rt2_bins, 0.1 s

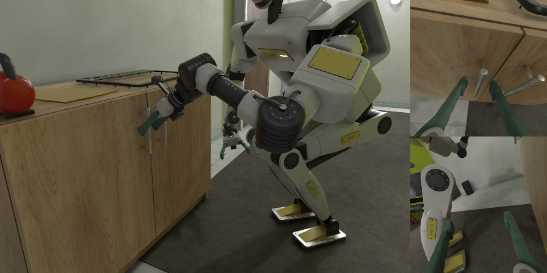R 275 -276 314, 25 96 -15, 93 -28 -22, 124. L 732 39 583, 50 -56 -66, -75 -66 0, 55. Camera 823 1046 882, -27 -91 -32, -96 28 0

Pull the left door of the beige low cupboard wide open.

0 128 128 128 128 128 128 0 128 128 128 128 128 128 224
